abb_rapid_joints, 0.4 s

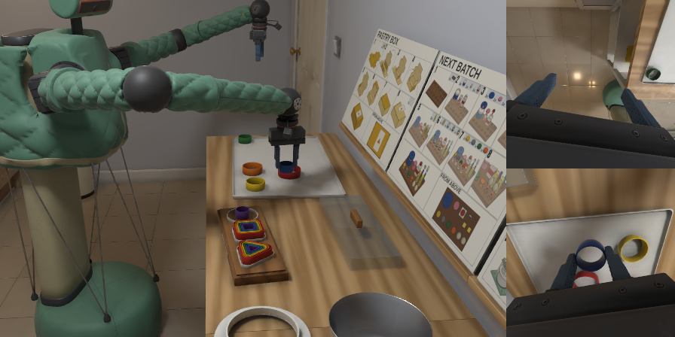R joints 104 40 -112 97 -81 76 -54, 822 -185 103, 1 0 -100, -95 -32 -1, 47. L joints 99 82 -78 106 -83 109 -155, 630 608 315, 0 0 -100, 0 -100 0, 110. Torso joints 603. Base. Camera 930 -1704 704, -13 92 -38, 99 14 0
T_ROB_R: MoveAbsJ [104.4,39.7,-111.7,97.4,-81.1,75.9,-54.0], vmax, fine, tool0;
T_ROB_R: g_MoveTo 47.3;
T_ROB_L: MoveAbsJ [99.2,81.9,-78.3,105.9,-83.1,109.3,-154.6], vmax, fine, tool0;
T_ROB_L: g_MoveTo 110.0;
Set_torso [602.6];
Set_base [0.0,0.0,0.0];

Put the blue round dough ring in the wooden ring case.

T_ROB_R: MoveAbsJ [106.2,50.5,-113.4,103.5,-82.9,77.0,-58.2], vmax, fine, tool0;
T_ROB_R: g_MoveTo 37.9;
T_ROB_L: MoveAbsJ [99.2,81.9,-78.3,105.8,-83.1,109.3,-154.7], vmax, fine, tool0;
